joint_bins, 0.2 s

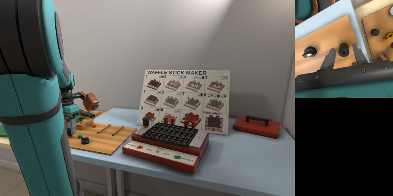R joints -27 -23 132 0 71 50, 363 157 36, 0 0 -100, 38 92 0, 46. Camera -349 -310 368, 96 14 -24, 14 -99 -2

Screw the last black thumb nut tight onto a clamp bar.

128 128 128 128 128 128 15
